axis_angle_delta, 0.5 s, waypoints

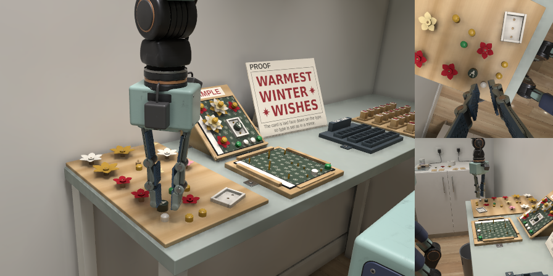R 453 55 56, -1 0 -100, -83 -55 1, 22. Base. Camera 1 422 363, 66 -67 -34, -70 -71 4

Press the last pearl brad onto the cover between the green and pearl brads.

position: 0.1 0.1 -0.7; rotation: 0.83 -0.47 0.30 0.4
